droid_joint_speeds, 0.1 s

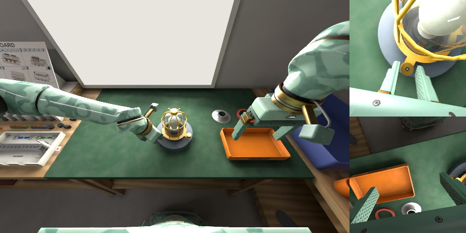R joints 106 62 -79 137 -118 123 -146, 339 -233 243, 0 0 -100, 0 100 0, 110. L joints 103 34 -118 121 -140 58 40, 451 74 67, 31 -30 -90, -71 -71 -1, 29. Torso joints 293. Base. Head 0 49. Camera 162 0 526, 66 0 -75, 0 -100 0

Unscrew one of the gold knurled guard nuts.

[0.00, 0.00, 0.00, 0.01, 0.00, 0.00, 0.01, 0.00, 0.24, 0.00, -0.29, -0.41, 1.73, -0.87, -2.50, 0.69, 0.001, 0.000, 0.000, 0.00, 0.00, 0.00]
